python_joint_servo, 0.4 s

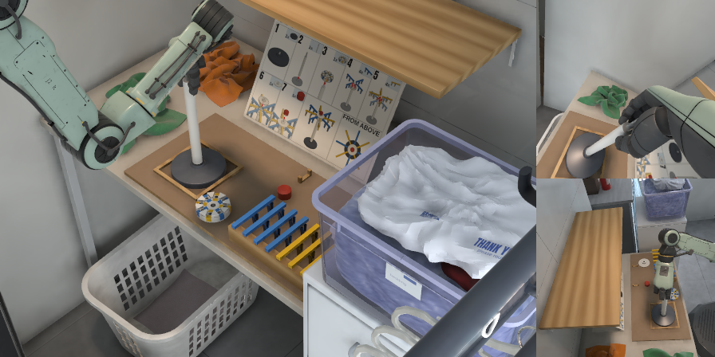R joints -19 13 104 37 -103 -63, 476 267 282, 0 1 -100, -9 100 1, 21, tips 19 36 149, 30 77 149, 8 76 149, -14 49 80. Torso joints 841. Camera 22 -1264 1437, 28 68 -68, 91 -41 -3
arm.servo_j([-0.330, 0.227, 1.820, 0.648, -1.805, -1.094])
arm.gripper.move(0.021)
arm.move_thumb(0.019, 0.036, 0.149)
arm.move_index(0.030, 0.077, 0.149)
arm.move_middle(0.008, 0.076, 0.149)
arm.move_ring(-0.014, 0.049, 0.080)
torso.move(0.841)

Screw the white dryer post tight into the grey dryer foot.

arm.servo_j([-0.334, 0.310, 1.706, 0.703, -1.937, -1.304])
arm.gripper.move(0.019)
arm.move_thumb(0.020, 0.039, 0.148)
arm.move_index(0.031, 0.076, 0.149)
arm.move_middle(0.008, 0.072, 0.149)
arm.move_ring(-0.014, 0.049, 0.079)
